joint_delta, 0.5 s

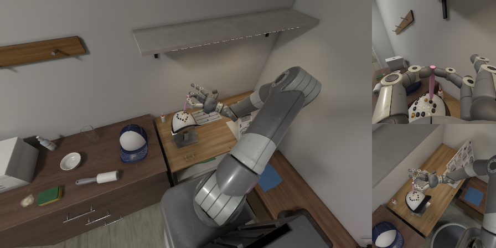R joints 66 57 28 110 -75 -92 148, 607 -130 1111, 68 73 12, 73 -65 -20, 3, tips 0 -17 158, 30 94 176, 0 9 161, -30 95 177. Torso joints 848. Camera 9 128 1709, 56 -23 -80, -38 -93 0

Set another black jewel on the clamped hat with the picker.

R503491504501500500509497t500507497m500486491
